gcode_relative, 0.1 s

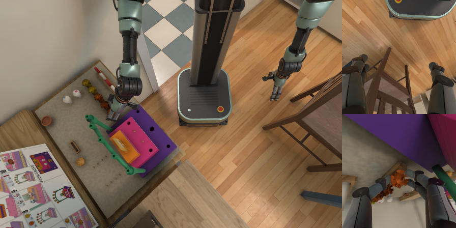R 344 -488 828, 14 -57 -81, 98 -5 21, 30, tips 0 -25 146, 12 22 147, -12 23 147. L 144 333 624, -3 12 -99, -100 1 4, 126, tips 0 75 145, 12 -74 147, -12 -74 147. Base. Camera 600 -170 1592, -30 -6 -95, 0 100 -7

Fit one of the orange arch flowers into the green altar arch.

T1 G91 G1 X-0.2 Y-0.1 Z1.7 A0.0 B0.0 C0.0 S12.8
